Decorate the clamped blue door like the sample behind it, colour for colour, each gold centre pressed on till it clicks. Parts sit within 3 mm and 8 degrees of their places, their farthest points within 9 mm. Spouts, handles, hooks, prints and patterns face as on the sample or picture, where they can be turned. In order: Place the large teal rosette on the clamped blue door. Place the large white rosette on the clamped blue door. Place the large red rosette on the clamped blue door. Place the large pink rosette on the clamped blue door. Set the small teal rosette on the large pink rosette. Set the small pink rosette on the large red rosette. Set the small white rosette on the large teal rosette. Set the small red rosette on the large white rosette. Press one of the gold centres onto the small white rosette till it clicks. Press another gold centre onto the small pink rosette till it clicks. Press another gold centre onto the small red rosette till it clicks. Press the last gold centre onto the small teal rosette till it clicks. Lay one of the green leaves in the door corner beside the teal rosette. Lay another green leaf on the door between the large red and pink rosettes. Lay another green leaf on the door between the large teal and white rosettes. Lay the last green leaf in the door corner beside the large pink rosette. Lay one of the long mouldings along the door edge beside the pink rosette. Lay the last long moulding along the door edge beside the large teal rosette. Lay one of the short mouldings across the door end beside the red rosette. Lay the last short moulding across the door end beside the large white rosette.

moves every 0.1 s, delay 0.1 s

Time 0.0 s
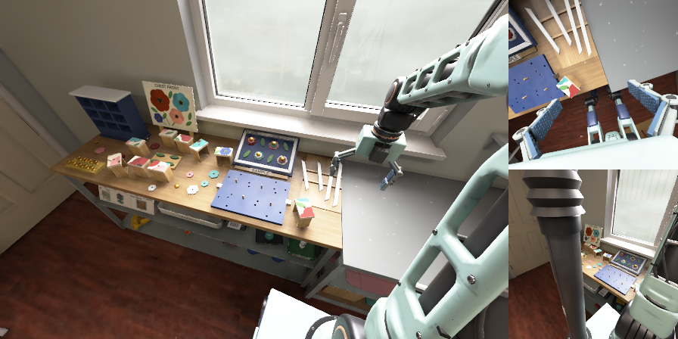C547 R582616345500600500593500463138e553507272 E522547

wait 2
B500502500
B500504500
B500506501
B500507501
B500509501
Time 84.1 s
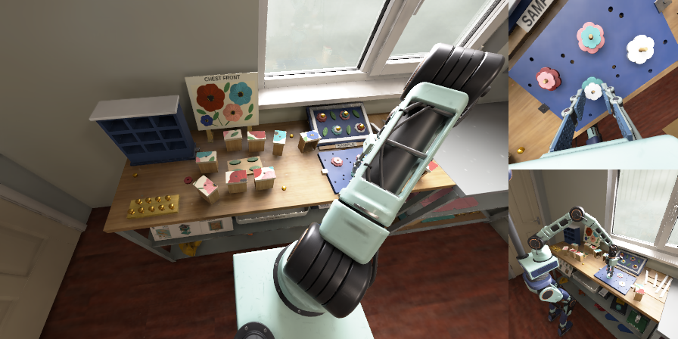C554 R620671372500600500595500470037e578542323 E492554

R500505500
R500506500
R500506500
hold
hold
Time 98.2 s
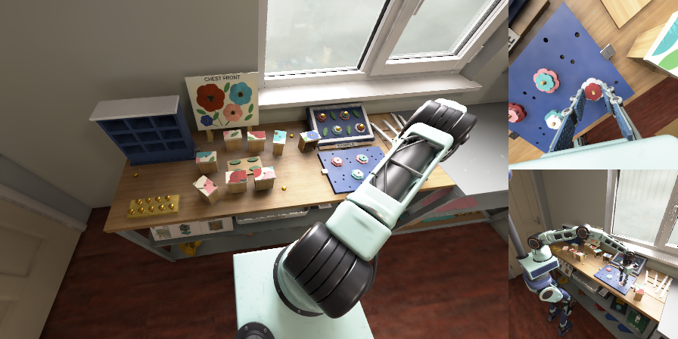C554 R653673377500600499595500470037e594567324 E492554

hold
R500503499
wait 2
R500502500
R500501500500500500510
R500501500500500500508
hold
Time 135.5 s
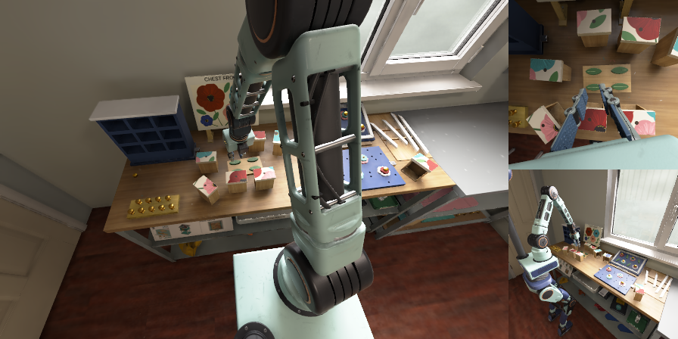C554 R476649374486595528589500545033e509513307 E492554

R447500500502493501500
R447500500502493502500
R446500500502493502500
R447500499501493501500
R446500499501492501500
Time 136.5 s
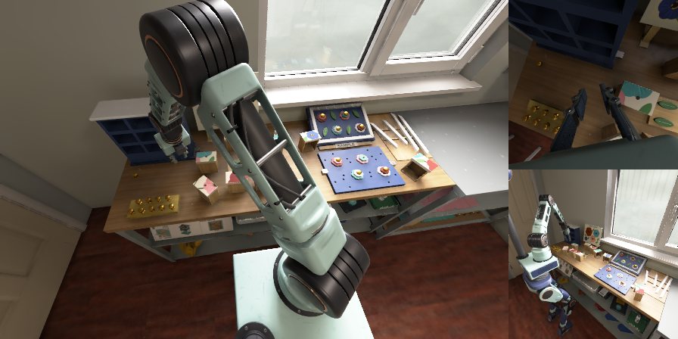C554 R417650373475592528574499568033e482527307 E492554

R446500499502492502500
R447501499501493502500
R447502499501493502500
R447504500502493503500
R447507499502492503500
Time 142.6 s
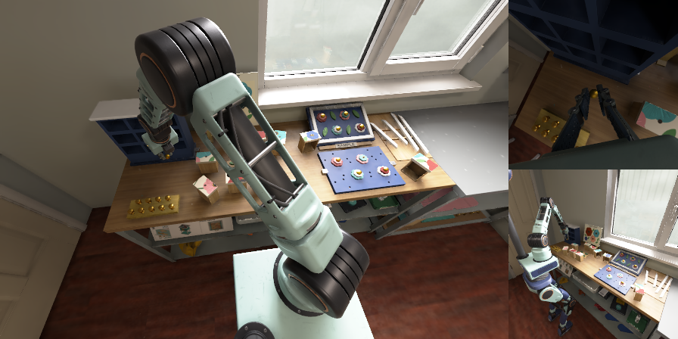C554 R414649377468589533572500569019e482527308 E492554

R555500505500507499500
R555500505499508500500
R553500504499508500500
R554500504500507499500
R555500505500508499500
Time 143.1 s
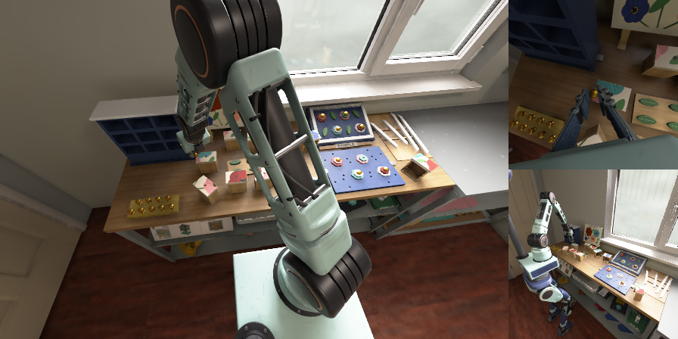C554 R444649379473589537581500558019e496519308 E492554

R555500505500508499500
R555500504500507499500
R555500504500507500500
R554500504499508500500
R555500505499508500500
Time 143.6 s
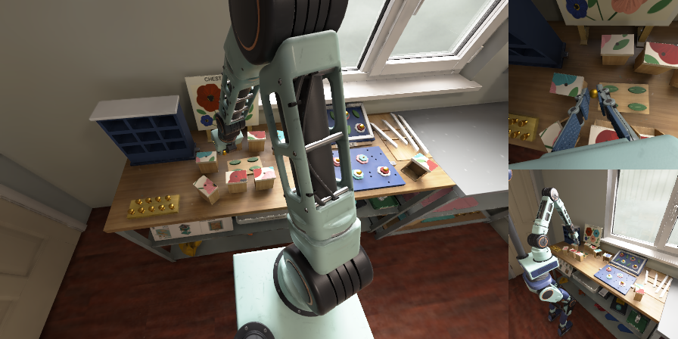C554 R475649382479589541589500545019e511514309 E492554

R554500505500508500500
R554500504500507499500
R555500504500507499500
R555500504500508500500
R555500505500508500500
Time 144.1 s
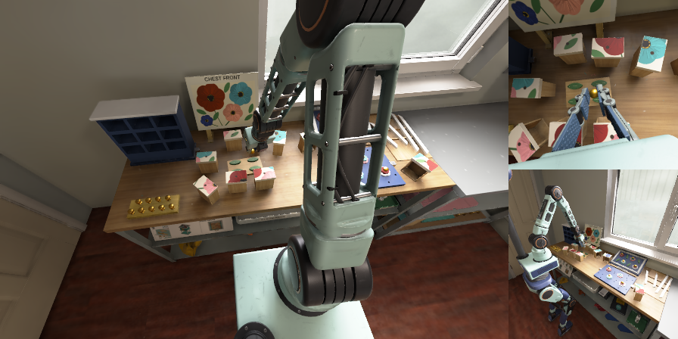C554 R505649384485589543595500532019e529512310 E492554

R555500504500508499500
R554500504500508499500
R555500504500508500500
R556500505500507500500
R555500504500507500500
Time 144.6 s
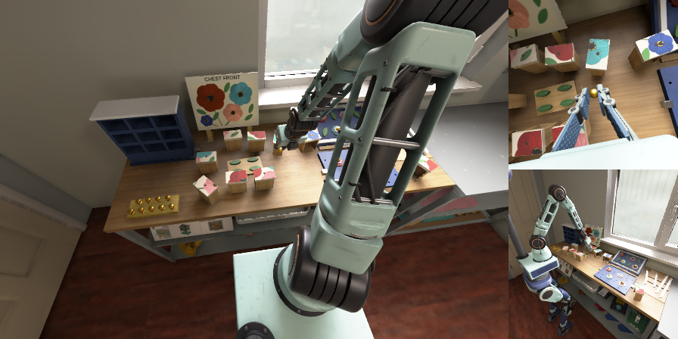C554 R535649387492589545598500518019e546512308 E492554

R555499504500508500500
R555499504500508500500
R555500504500508499500
R555500505500508499500
R555500504500508500500
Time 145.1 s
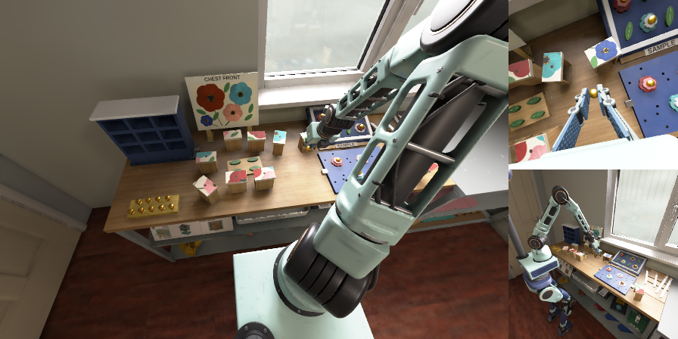C554 R565649389499589545600500503019e563516305 E492554

R556499504500507500500
R556499504500507500500
R554500504501508499500
R554500504501508499500
R555500503500508500500
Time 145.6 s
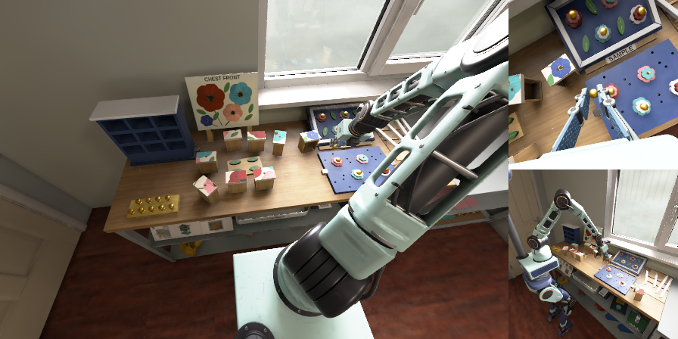C554 R596648391505589545599500489019e577522302 E492554

R555500503500508500500
R554502504500508499500
R554507504500508499500
R551514504500507499500
R542526503501506499500
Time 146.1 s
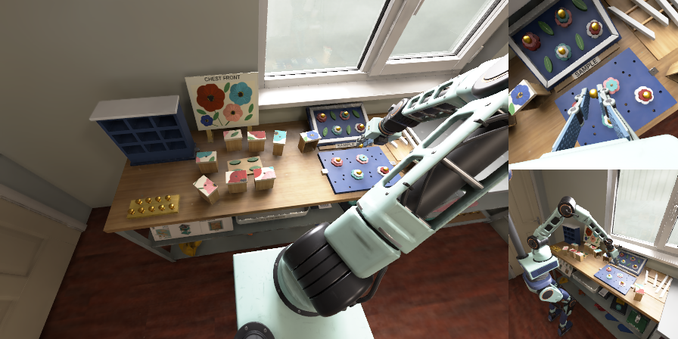C554 R625652394511590543597500475019e589532303 E492554

R531535502501504499500
R517533501
R505523500500501500500
R499512500
R498506501
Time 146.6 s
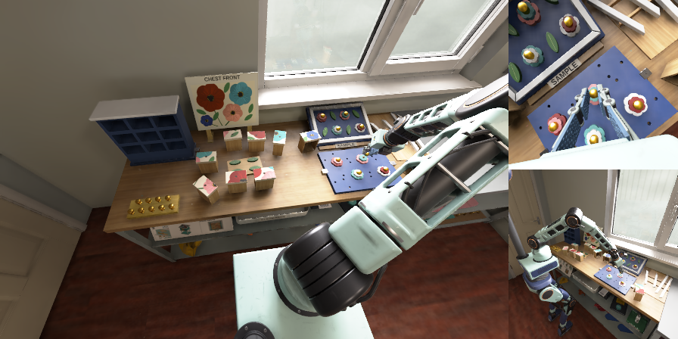C554 R634666394513589543596500471019e595543307 E492554

hold
hold
hold
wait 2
R500502500
R500504500
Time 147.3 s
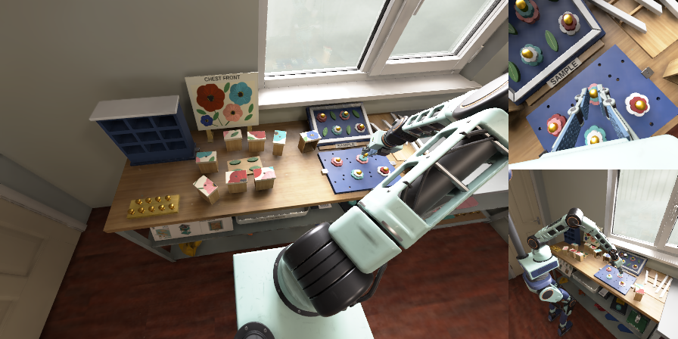C554 R634667394513589543596500471019e595544307 E492554

R500506500
R500507500
R500507500
R500507500
R500508499
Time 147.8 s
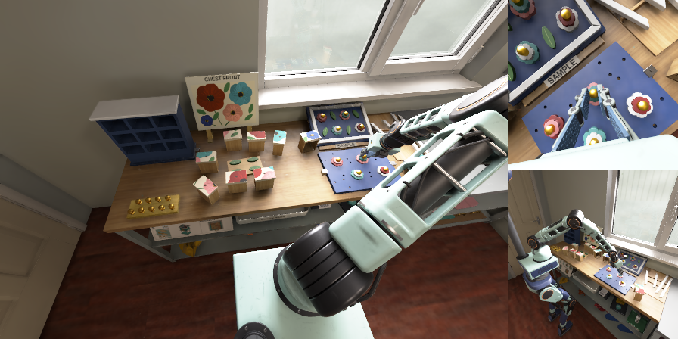C554 R634670394513589543596500471019e596546308 E492554

R499508499
R499511498
R499514498
R498517497
R498518497
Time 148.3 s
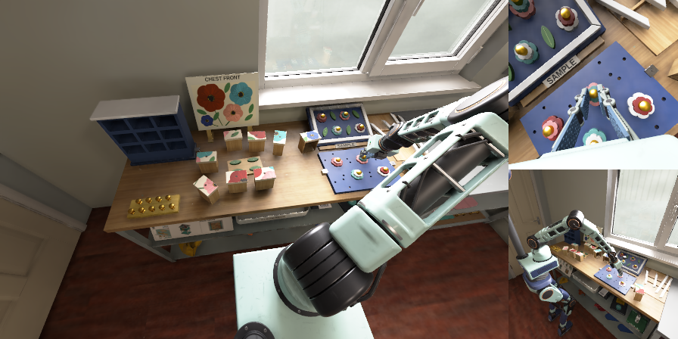C554 R634671395514588545596500471019e597547309 E492554

R498517497
R498516497498500501500
R499510498
R500503499
R500502499
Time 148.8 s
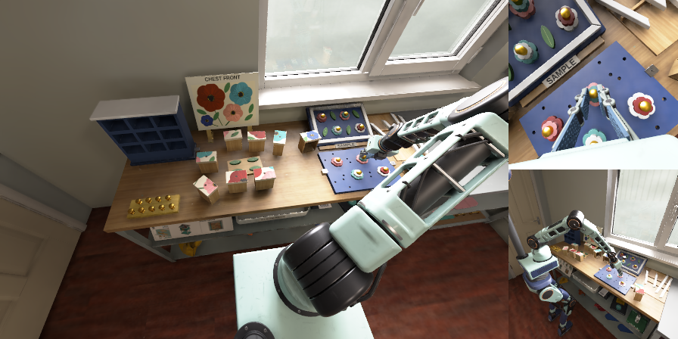C554 R634671394513589544596500471019e596547308 E492554

hold
hold
R500499499
R500497499
hold
hold
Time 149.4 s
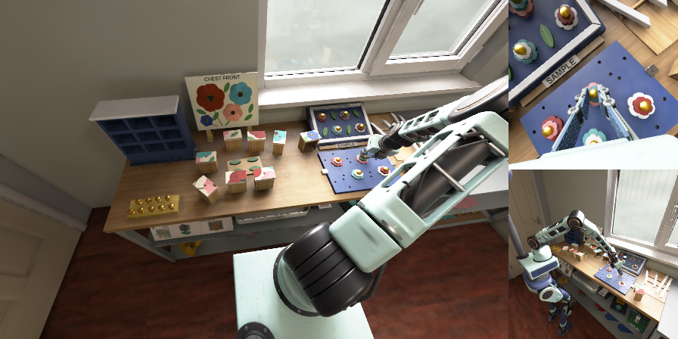C554 R634671394513589544596500471019e596546308 E492554

R500499500500500500500
hold
hold
hold
R500499499500500500510
R500499499500500500509
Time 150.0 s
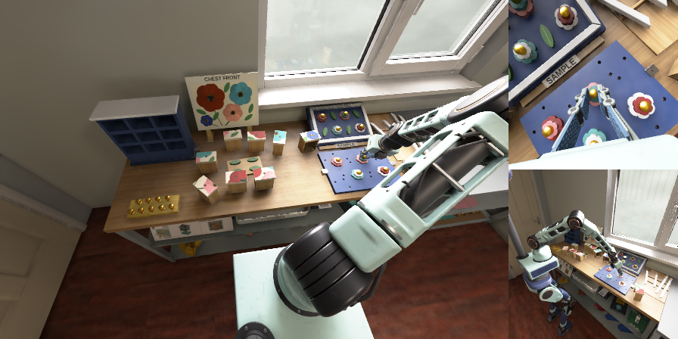C554 R634671394513589544596500471025e596546309 E492554

hold
hold
R499496500
R498485500
R491476499499501500500
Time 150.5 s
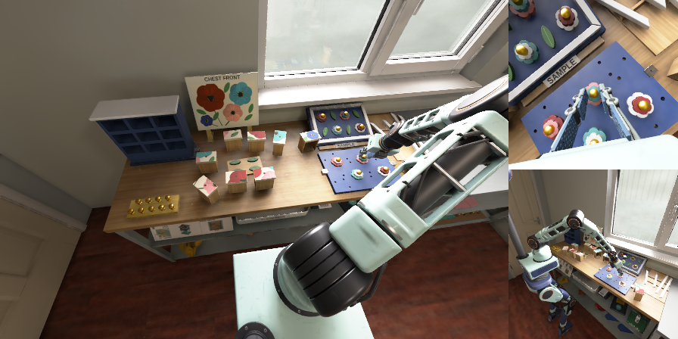C554 R633668394513589544596500471028e595544308 E492554

R475474497498504501500
R459478496497506501500
R451486495496508501500
R448493495496509501500
R447496495496509502500
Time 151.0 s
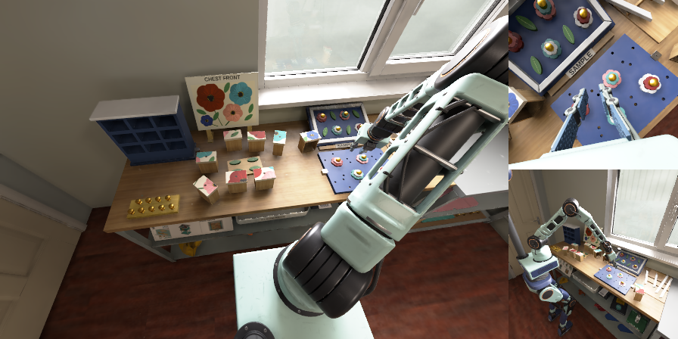C554 R612658392517591537592500460028e574528314 E492554

R446496494496508502500
R447496494496508502500
R447497494496509502503
R447497494496509502500
R446497495496508502500
